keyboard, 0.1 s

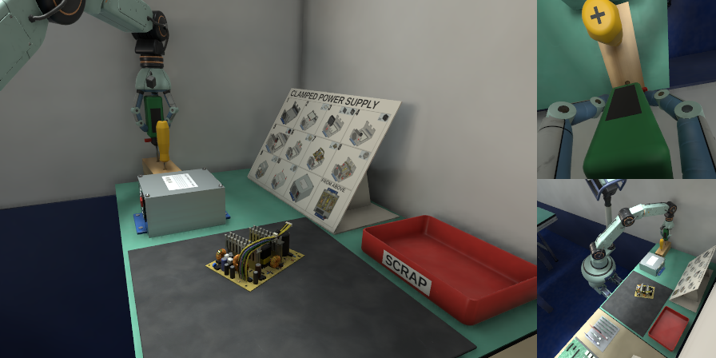R -306 164 955, 0 100 -5, -96 1 27, 36, tips 0 -28 146, 29 14 147, -11 13 141. Base. Camera 330, 0 31 95, 100 -1 0

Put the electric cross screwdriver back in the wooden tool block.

> a1 f5 x15
